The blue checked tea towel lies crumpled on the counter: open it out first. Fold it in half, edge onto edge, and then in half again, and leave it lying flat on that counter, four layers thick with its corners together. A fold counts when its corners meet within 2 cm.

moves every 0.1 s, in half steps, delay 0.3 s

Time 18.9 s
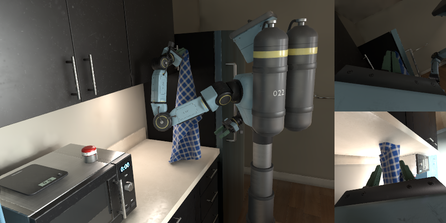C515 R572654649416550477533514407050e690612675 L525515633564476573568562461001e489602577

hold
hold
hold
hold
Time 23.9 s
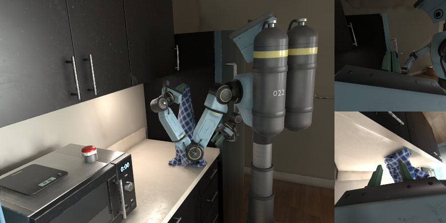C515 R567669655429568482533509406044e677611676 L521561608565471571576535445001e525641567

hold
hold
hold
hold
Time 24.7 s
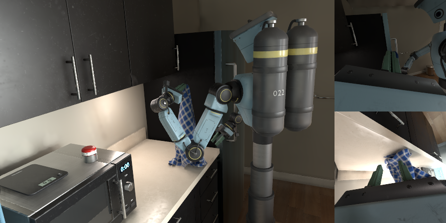C515 R567669655429568482533509406044e677612676 L521561608564471571576535446001e526641566

hold
hold
hold
hold
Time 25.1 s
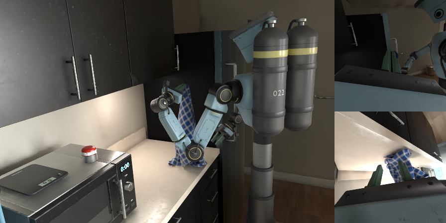C515 R567669655429568482533509406044e677612676 L521561608564471571576535446001e525641566

hold
hold
hold
hold
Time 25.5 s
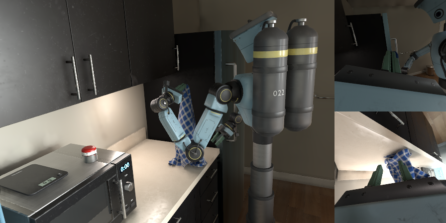C515 R567669655429568482533509406044e677612676 L521561608564471571576535446001e525641566

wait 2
R500502500 L500498500
R500510500e502514500 Le485504499
R500518500e502524500 Le477510499
R500526500e500528500 Le473514499
R500530500e500530500 Le471512500
R500536500e500536500 L500498502e467514499
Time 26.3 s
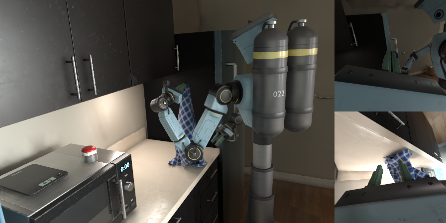C515 R567671655429568482533509406044e677613676 L521561608564472571576536446001e524641566

R500536500e500538500 Le467514497
R500534500e500534500 Le469512498
R500528500e500530500 Le475510499
R500522500e500524500 Le481508498
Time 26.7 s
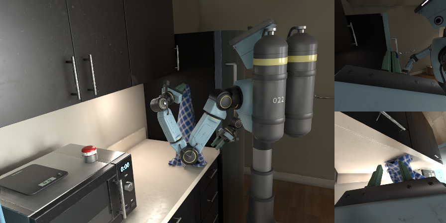C515 R567678655429568482533509406044e677620676 L521561608564472571576536446001e518644566

R500516500e500516500 L500502500
hold
R500502500
L500500500
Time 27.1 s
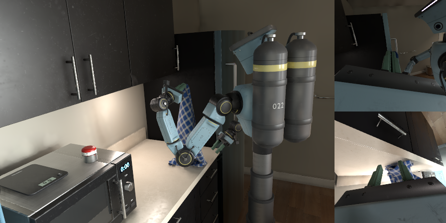C515 R567683655429568482533509406044e677626676 L521561608564471571576535446001e513647565

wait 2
R485498495499504496500 L494498493500498498500
R468498492496508493500 L486496484501494496500
R453496490496510491500 L481496479505490495500
R447496489496510489500 L479494478505490495500
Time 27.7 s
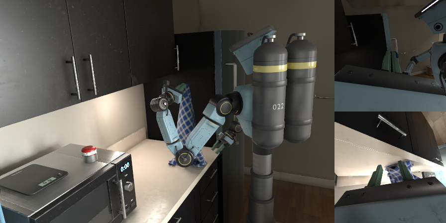C515 R567684655429568482533509406044e677627676 L521561608564471571576535446001e512647565

R445494489496510489500 L481492477505490493500
R447494489496510489500 L481494477505490493500
R455496489498510490500 L483496479505490495500
R464496493498508492500 L486496484503492495500
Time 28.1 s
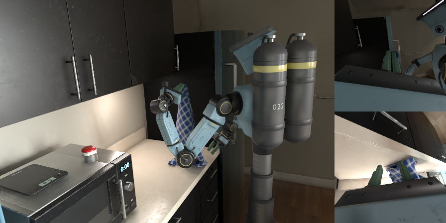C515 R558683652432572484527504404044e667629674 L518560605559468574580534451001e513648564

R481498496 L494496491
R494498499
hold
R500500500500500500500 L500500502
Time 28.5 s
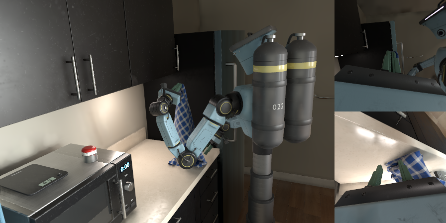C515 R548682650437576487521500402044e655628672 L514559600552463577585532458001e514648563

hold
hold
hold
hold
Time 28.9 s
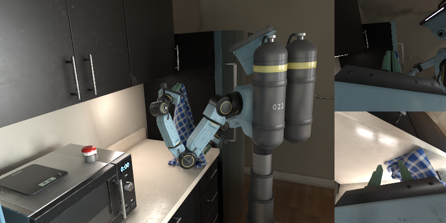C515 R547682650437577487520500402044e654628671 L514559600551463577585531458001e514648563

hold
hold
hold
hold
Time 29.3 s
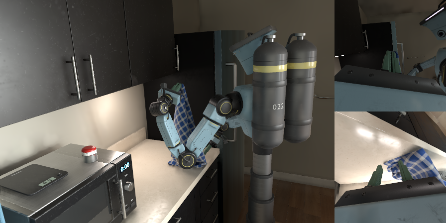C515 R547682650437577487520500402044e654628671 L514559600552463577585531458001e514648563

hold
hold
hold
hold
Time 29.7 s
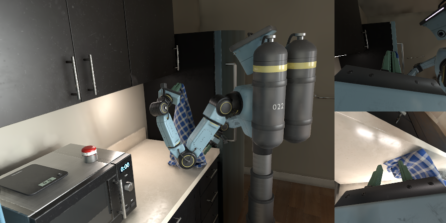C515 R547682650437577487520500402044e654628671 L514559600552463577585531458001e514648563

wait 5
R485504497500490500497
R468508492500480500500
R457510491500474500500
R455512491500470500500
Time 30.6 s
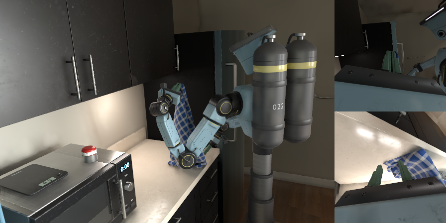C515 R547682650437577487521500402044e654628671 L514559600552463577585531458001e514648563

R455512491500468500500
R459512490500472500500
R467514489500482500500
R476516491500492502500
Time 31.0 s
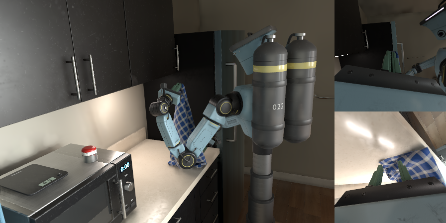C515 R538685649442577474540500409041e644626668 L514559600551463577585531458001e514648563

R480520492
R484518491
R491512494500500500500
R498506498500500500497
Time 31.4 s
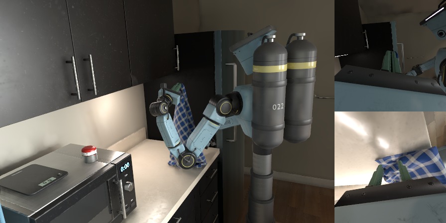C515 R531688646445577467551500414041e634626661 L514559600551463577585531458001e514648563

R500500500500500500509
hold
hold
hold
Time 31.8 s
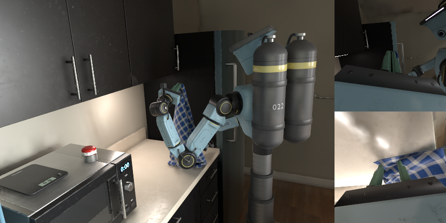C515 R529690645445577467551500414038e631628658 L514559600552463577585531458001e514648563

hold
L500500500
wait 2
R500502500
R500506500
R500510500
R500512500
R500512500500500500490
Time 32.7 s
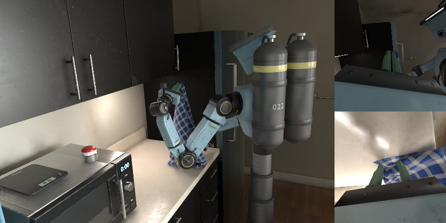C515 R529690645445577468551500414040e631628658 L514559600552463577585531458001e514648563

R500512498500500500490
R500512498500500498490
R502510500
R504510499500500498493
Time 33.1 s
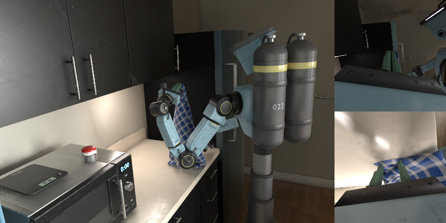C515 R529692646444576468551500414032e631628657 L514559600552463577585532458001e514648563

hold
R504510499500500498492
hold
hold
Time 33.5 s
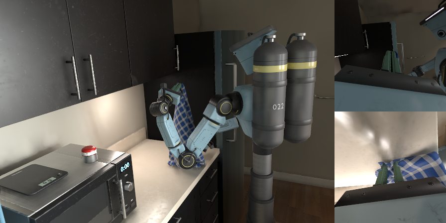C515 R529692645444576467551501414016e631628657 L514559600552463577585531458001e514648563

R502508500
hold
R502510500
R504510501502500498495
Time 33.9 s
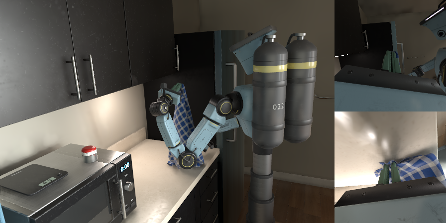C515 R529692645444576467551500414007e631629657 L514559600552463577585532458001e514648563

R502510500
hold
hold
hold
hold
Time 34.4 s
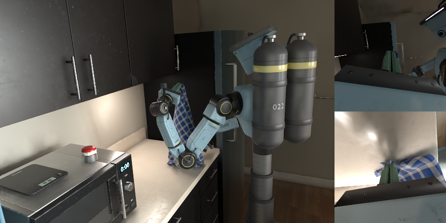C515 R529692645444576468551501414003e631628657 L514559600552463577585532458001e514648563

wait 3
R505490505506496507500 L489502494501496496500
R510468508512490516500 L477506488502494491500
R510446508517488523500 L468508486503492487500
R509436506522486526500 L463508481503488485500
R507434505526486525500 L458510476503486483500
R505432503527486523500 L455512473505484483500
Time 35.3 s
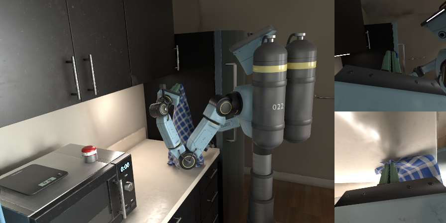C515 R530689646441574469553507416003e635628660 L512559599549461578587529461001e515649563

R507430505527488521500 L457514472505484483500
R510428508529488520500 L460514474503482483500
R515424513529490520500 L459514472501482485500
R518420517529492520500 L457514470501482485500
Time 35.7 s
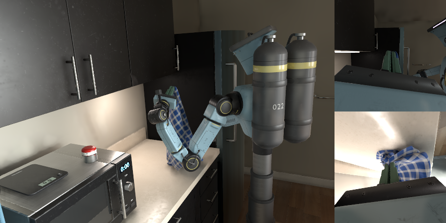C515 R531674647431568475558532425003e643625668 L503561594536453581593519470001e519652562

R521416522531496520500 L457516470501482485500
R523412524533500520500 L459516470499482486500
R525408521533502520500 L460516467499480488500
R524408517533504520500 L464518463499478488500
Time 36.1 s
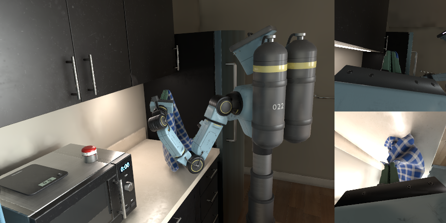C515 R535658650422561484556556439003e650619675 L494565588519449584598509483001e523654559

R523408512531506520500 L470518455498478490500
R524404509531508520500 L479516447498478492500
R528404515529512520500 L490514441501478494500
R531406522525514523500 L497514437501478496500
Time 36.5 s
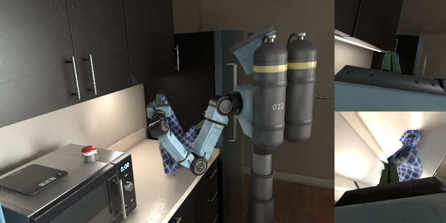C515 R540638654414551498546576455003e657615679 L486568580501448585600499498001e527655556

R533406530524516526500 L505512436502478498500
R534406534524518526500 L509512435502478498500
R530406535521518524500 L511512436502478498500
R525408532519518525500 L510510439500480498500
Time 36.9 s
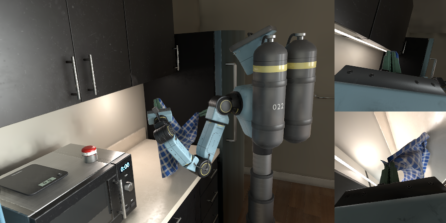C515 R546617657408535515530591470003e662613681 L483572568485448584599494514001e531656551

R525406530520520526500e503488505 L507508447499482496500
R524410526518520527500 L505506458499484496500
R523426520515516521500 L504506469500488498500
R517448511509510514500 L499506476500492498500
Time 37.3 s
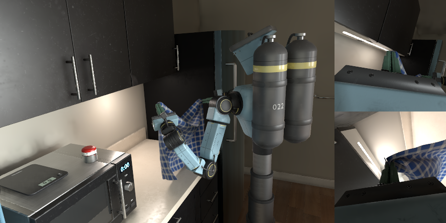C515 R553597664406514531509598483003e666612683 L485574554470448580595492530001e537656547

R509472506504506509500 L499502486500494498500
hold
L500500500
hold
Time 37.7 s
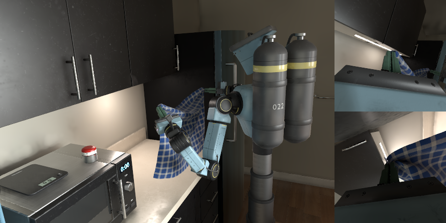C515 R557581668410496542492599493003e665610683 L486576547462450578592490539001e540656544

hold
hold
hold
hold
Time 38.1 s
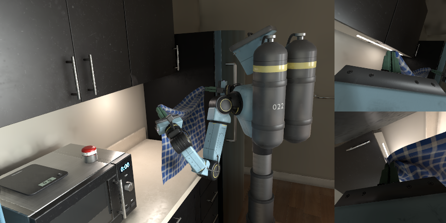C515 R558579669410494543490599494003e665610683 L486576546461450577591490540001e540656544

hold
hold
hold
hold
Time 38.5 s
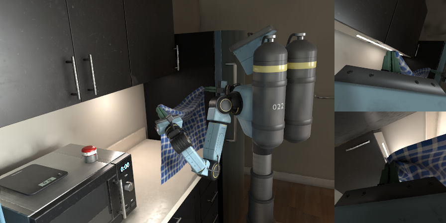C515 R558580669410494543490599494003e665610683 L486576546461450577591490540001e540656544

hold
hold
hold
hold
